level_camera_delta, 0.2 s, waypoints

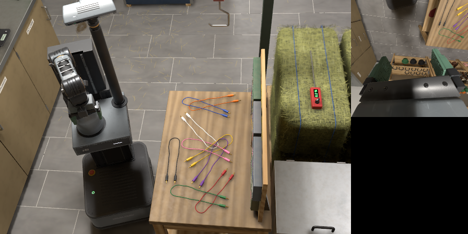R -494 1304 1024, 0 100 0, 98 0 19, 94. Base. Camera 1812, -8 79 60, 99 10 0

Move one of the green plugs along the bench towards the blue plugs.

R500500501 B503500512
